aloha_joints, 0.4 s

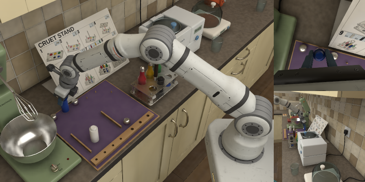R joints 18 53 72 -2 35 6, 766 -232 75, 32 -12 -94, -37 -93 0, 33. Torso joints 580. Base. Camera 449 650 1011, 0 -71 -70, -100 -1 1
[0.310, 0.928, 1.253, -0.039, 0.616, 0.096, 0.30, 0.580, 0.000, 0.000, 0.000]

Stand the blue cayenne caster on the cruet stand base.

[0.335, 0.830, 1.359, -0.015, 0.608, 0.036, 0.24, 0.580, 0.000, 0.000, 0.000]
